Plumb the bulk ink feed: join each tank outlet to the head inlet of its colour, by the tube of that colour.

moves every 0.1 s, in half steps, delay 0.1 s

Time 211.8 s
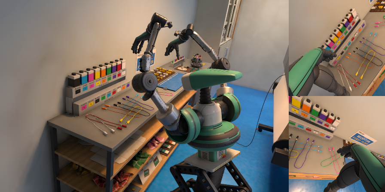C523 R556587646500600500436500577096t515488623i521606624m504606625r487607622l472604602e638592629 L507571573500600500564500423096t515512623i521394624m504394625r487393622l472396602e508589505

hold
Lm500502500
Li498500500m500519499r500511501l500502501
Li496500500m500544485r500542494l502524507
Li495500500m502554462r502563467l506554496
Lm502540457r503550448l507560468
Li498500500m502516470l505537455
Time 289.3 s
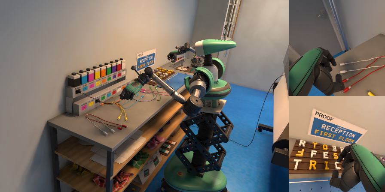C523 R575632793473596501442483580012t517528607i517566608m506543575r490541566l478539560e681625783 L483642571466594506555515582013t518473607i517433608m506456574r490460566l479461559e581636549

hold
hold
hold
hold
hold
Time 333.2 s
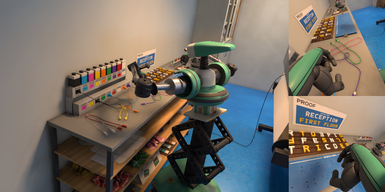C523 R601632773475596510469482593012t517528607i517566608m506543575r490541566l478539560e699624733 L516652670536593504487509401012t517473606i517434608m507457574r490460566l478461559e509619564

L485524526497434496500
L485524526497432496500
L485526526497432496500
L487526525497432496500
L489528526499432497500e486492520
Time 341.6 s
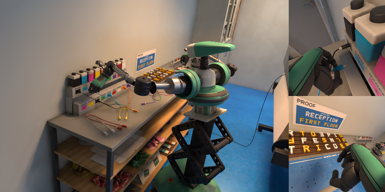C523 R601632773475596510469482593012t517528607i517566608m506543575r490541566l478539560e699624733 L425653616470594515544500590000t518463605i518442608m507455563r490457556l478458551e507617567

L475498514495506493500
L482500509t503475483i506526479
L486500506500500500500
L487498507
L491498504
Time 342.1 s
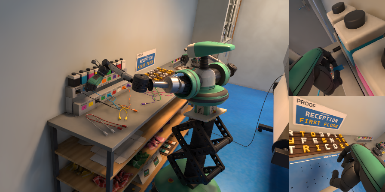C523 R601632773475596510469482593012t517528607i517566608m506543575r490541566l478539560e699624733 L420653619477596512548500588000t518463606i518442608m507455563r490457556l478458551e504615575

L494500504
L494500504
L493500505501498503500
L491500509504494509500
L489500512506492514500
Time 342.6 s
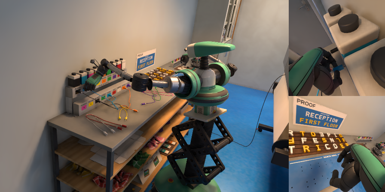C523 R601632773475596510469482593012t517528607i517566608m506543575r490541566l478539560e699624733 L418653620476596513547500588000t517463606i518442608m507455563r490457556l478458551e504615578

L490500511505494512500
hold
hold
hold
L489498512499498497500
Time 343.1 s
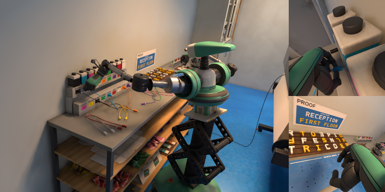C523 R601632773475596510469482593012t517528607i517566608m506543575r490541566l478539560e699624733 L417653620469594514543501590000t515463606i518441608m507455563r490457556l478458551e504616577

L485498517498494495500
L483500520499492497500
L481500520500492500500t507475481i506526480
L482502518
L485502517500500500500
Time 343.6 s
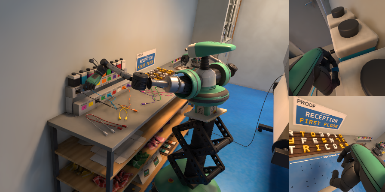C523 R602631773474596510469482593012t517528607i517566608m506543575r490541566l478539560e699624733 L416653621470595512537500593000t512462605i518441608m507455563r490457556l478458551e502615582

hold
hold
L487500516
L489498517
L491498518500502500500
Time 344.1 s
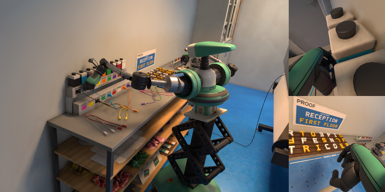C523 R602631773474596510469482593012t517528607i517566608m506543575r490541566l478539560e699624733 L415653622470595511536500593000t511461604i518441608m507455563r490457556l478458551e502615584

L492498521
L492502521500502500500
L490504520
L490504515500502500500
L488504514
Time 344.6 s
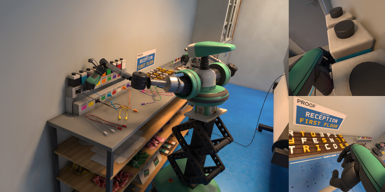C523 R602631773474596510469482593012t517528607i517566608m506543575r490541566l478539560e699624733 L415653622470595511535500594000t511461604i518440608m507455563r490457556l478458551e502615585

L487502512
L486500511498502499500
L486498513
L487498516
L487500516500502500500
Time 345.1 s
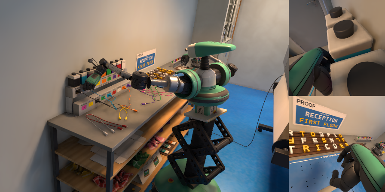C523 R602632773474596510469482593012t517528607i517566608m506543575r490541566l478539560e699624733 L415653622470595510534501594000t511461604i518440608m507455563r490457556l478458551e502615585

hold
hold
hold
L492500507500508500500
L497500501500512500500
L502500496500514500500
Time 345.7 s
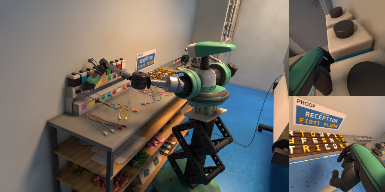C523 R602631773474596510469482593012t517528607i517566608m506543575r490541566l478539560e699624733 L415653622469595511535501594000t511461604i518440608m507455563r490457556l478458551e502615584

L503500495500514500500
L503498495
hold
hold
L500498500t505481487i504521486
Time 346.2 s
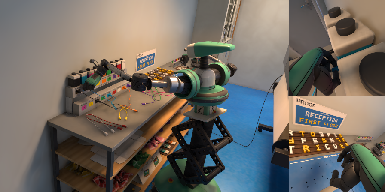C523 R601632773475596510469482594012t517528607i517566608m506543575r490541566l478539560e699624733 L415653622470595513543501590000t514462605i519441608m507455563r490457556l478458551e503616579

Lt502493496i501508496
Lt500501500i500500501
L498500499t500501500i500499500
Lt500501500i500498500
Lt500501499i500498499
Lt500506501i499495499m500500502r500501501l500501501
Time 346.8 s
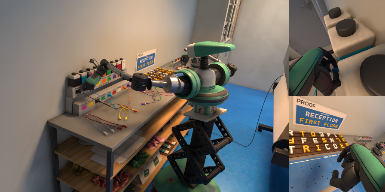C523 R601632773475596510469482593012t517528607i517566608m506543575r490541566l478539560e699624733 L415653621470595513543501590003t514465605i518439608m507455563r490457556l478458551e503616580

Lt502510502i499493499m500501506r500501502l500500503
Lt503508501i499496500r500502506l500501504
L504496500t503503500m499500506r500501504
L514488498t502499500m499500506r500503504l501503504
L530478499501502498500r500502503l501502503
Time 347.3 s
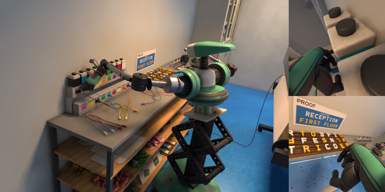C523 R601632773475596510469482593012t517528607i517566608m506543575r490541566l478539560e699624733 L415653621470595513543501590015t516474606i517433608m507456569r490459561l478459555e503616579

L554470509499508497500r500501503l501501503
L576464523498520499500
L585462536494540499500r500499501
L586466542491558500500r500499501l500500501
L584470547491566500500r500499501
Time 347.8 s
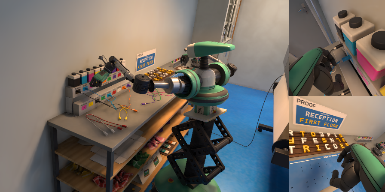C523 R601632773475596510469482593012t517528607i517566608m506543575r490541566l478539560e699624733 L430645625473595516556502583013t517473607i517433608m506456574r490461564l479461559e506616570

L583474549491566500500r500499501
L583476553492568503500r500500501
L582476555492568503500
L581478557494568504500
L581480557493568505500
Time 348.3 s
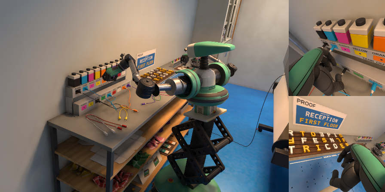C523 R601632773475596510469482593012t517528607i517566608m506543575r490541566l478539560e699624733 L452639639482596521593509536013t517473607i517433608m506456574r490460566l479461560e512618559

L579480556495566506500
L576480554497564505500
L567482550497556505500
L553486541497546505500
L535492529498532504500
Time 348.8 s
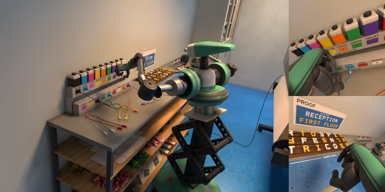C523 R601632773475596510469482593012t517528607i517566608m506543575r490541566l478539560e699624733 L473634653490596524597516480013t517473607i517433608m506456574r490460566l479461560e515618555

L520496517502520501500
L510498507
hold
L501498498500500500500
hold
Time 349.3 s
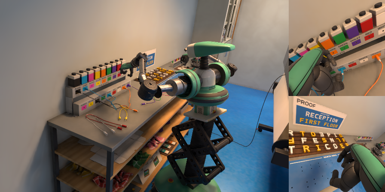C523 R601632773475596510469482593012t517528607i517566608m506543575r490541566l478539560e699624733 L478632657492596526592517464013t517473607i517433608m506456574r490460566l479461560e515618555

hold
L500500500 B499505501
B497512504
B495520506
B493527509
B491535511
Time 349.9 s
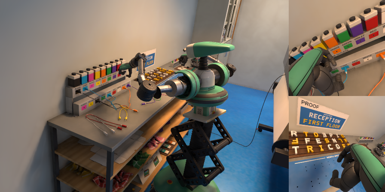C523 R596632768474596509468483593012t517528607i517566608m506543575r490541566l478539560e695624730 L475632651491596525592517465013t517473607i517433608m506456574r490460566l479461560e513618550

B489541513
B488545514
B487549515
B487552516
B486553517
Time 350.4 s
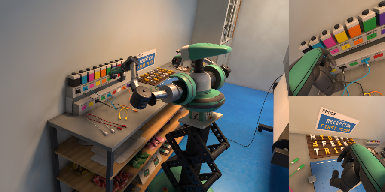C523 R577632746474596508463482591012t517528607i517566608m506543575r490541566l478539560e679624714 L461632623490596525594517470013t517473607i517433608m506456574r490460566l479461560e505618525

B486553517
B486553516
B487551515
B488547515
B489542514
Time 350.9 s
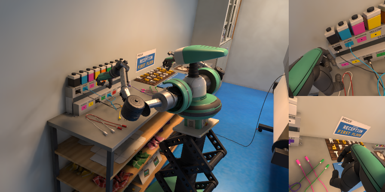C523 R554632718474596507458482589012t517528607i517566608m506543575r490541566l478539560e658624692 L447633588489596525595517475013t517473607i517433608m506456574r490460566l479461560e496618494

B491536512
B492530509
B494523507
B496515505
B499507502
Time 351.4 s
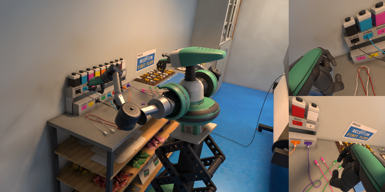C523 R542632701474596506455482587012t517528607i517566608m506543575r490541566l478539560e646624677 L439633567488596524596517479013t517473607i517433608m506456574r490460566l479461560e492618473

B499505501
B499510503
B498519506
B498528508
B497537510
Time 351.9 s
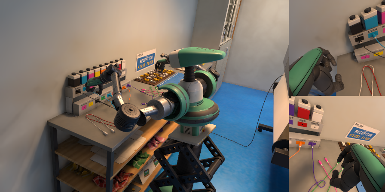C523 R538632696473596505454483587012t517528607i517566608m506543575r490541566l478539560e641624673 L437632561487596523596517480013t517473607i517433608m506456574r490460566l479461560e490618467

B496544512
B496549514
B495552515
B495555516
B495557516
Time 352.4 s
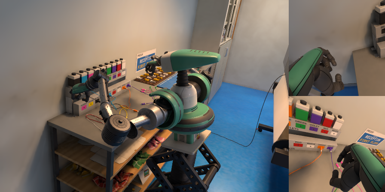C523 R517632672473596504449482584012t517528607i517566608m506543575r490541566l478539560e624624656 L423633531486596523597517485013t517473607i517433608m506456574r490460566l479461560e482618442

B495558517
B494557516
B495555516
B496550514
B496545513
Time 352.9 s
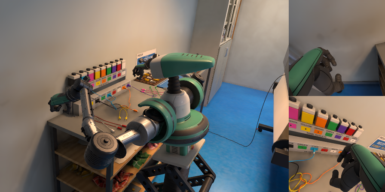C523 R495632641473596503444482581012t517528607i517566608m506543575r490541566l478539560e602624632 L409633495485596523598517491013t517473607i517433608m506456574r490460566l479461560e474618410

B496538511
B497531509
B498523507
B499514504
hold
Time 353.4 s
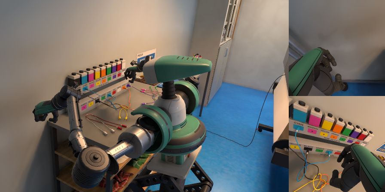C523 R483632623473596502442482579012t517528607i517566608m506543575r490541566l478539560e589624616 L402633474484596522598517494013t517473607i517433608m506456574r490460566l479461560e469618390

hold
hold
hold
hold
hold
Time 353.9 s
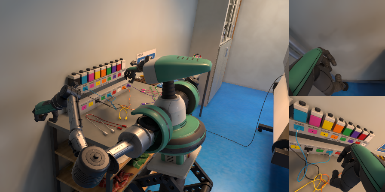C523 R483632623473596501442482579012t517528607i517566608m506543575r490541566l478539560e588624615 L402632475484596522598517494013t517473607i517433608m506456574r490460566l479461560e469618389

hold
hold
R499510497497492501500
R495520488496480500500
R490538475494462499500e555410472
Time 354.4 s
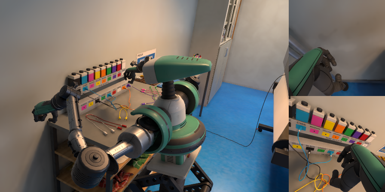C523 R483633623473596499438483577012t517528607i517566608m506543575r490541566l478539560e590623615 L402633475484596522598517494013t517473607i517433608m506456574r490460566l479461560e469618389

R487552469491446500500
R485560468487438500500
R483564467485436499500
R481568466486434497500
R480570465488434496500
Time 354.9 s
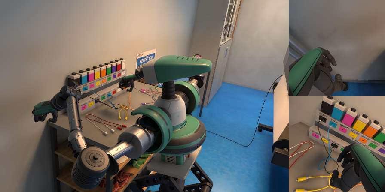C523 R479648613481596478408490539012t517528607i517566608m506543575r490541566l478539560e596612611 L402633475484596522598517494013t517473607i517433608m506456574r490460566l479461560e469618389

R479570462489434495500
R481570463490432493500
R481570466490432493500
R481570466491436491500
R486564470496448491500
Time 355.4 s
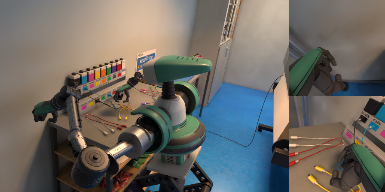C523 R475667604504593464402497480012t517528607i517566608m506543575r490541566l478539560e579639615 L402633475484596522598517494013t517473607i517433608m506456574r490460566l479461560e469618389

R489556478498460495500
R495542488499478497500
R499528493
R501514498
hold
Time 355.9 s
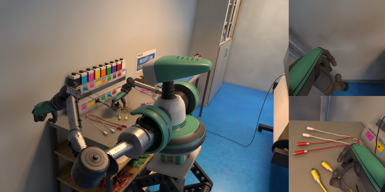C523 R473678599517592465410500457012t517528607i517566608m506543575r490541566l478539560e567649614 L402633475484596522598517494013t517473607i517433608m506456574r490460566l479461560e469618389

hold
hold
R502508492500506500500t500502499i500498499m500500499
R504520484498510499500t501505498i501496498m500500498r500500498l500500498e520494501
R505532478498514499500t500502499i500498499m500500499r500500499l501500500
R506538476498516499500t500503499i500497499m500500499r500500498l501500499
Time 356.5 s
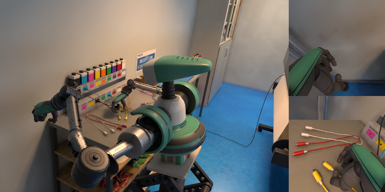C523 R474681597515592463408500461008t518531605i518564607m506543573r490540565l478539559e569649614 L402633475484596522598517494013t517473607i517433608m506456574r490460566l479461560e469618389

R506538479500512500500t500498501i500501501m500500501r500500501l500500501
R505530485t500500501i500499501
R503520490
R503512495t500503499i500496499m500501498r500500498l500500499
Rt500501500i500499500m500501500r499500500l501500500
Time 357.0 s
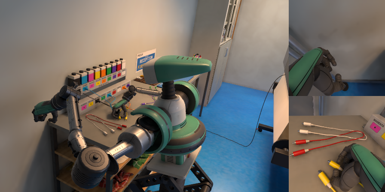C523 R474689593513592462405500467007t517531606i518563608m506543574r490540566l478539560e574649613 L402633475484596522598517494013t517473607i517433608m506456574r490460566l479461560e469618389

Rm500500501r500500501
Rt500501501i500498501l500500501
Rt500504501i500496501
hold
Rt500499500i500499500
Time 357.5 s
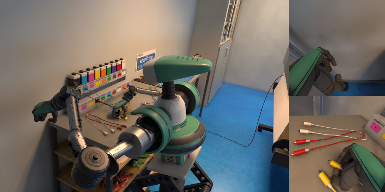C523 R475689593513592462405500467003t518534607i518560608m506543574r490540566l478539560e574649613 L402633475484596522598517494013t517473607i517433608m506456574r490460566l479461560e469618389

R501502498t500502498i500497498m500501499r500500499l501500499
Rt500505496i501494496m500500497r500500497l501500497
Rt501507496i502493496m500500497
Rt501505498i501495498m500500497r500500497l501500497
Rt500503499i500497499m500500497r500500497l501500497
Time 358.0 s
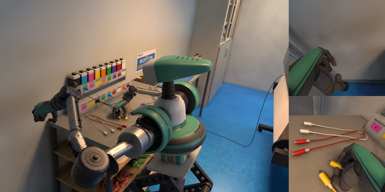C523 R475690593513592462405500467002t517535605i519559607m506543571r490540563l479539557e574649613 L402633475484596522598517494013t517473607i517433608m506456574r490460566l479461560e469618389

Rt501502500i500498500m500500497
Rm500500497r500500497l500500498
Rm500500497l500501498
Rm500501498r499501498
R500498500t500504498i500496498l500501499
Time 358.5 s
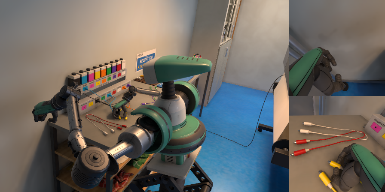C523 R475690593513592462405500467002t518534606i519559608m506543566r491540559l479540553e574649613 L402633475484596522598517494013t517473607i517433608m506456574r490460566l479461560e469618389

R500486500t501508496i501492496r499502499
R500472500500504500500t501513493i502488493m500500499l500501499
R500466500500522500500m500500498r500501498
R500466500500542500500t502513494m500501498r500501498l500501499
R500466500500556500500i502488494l500501499
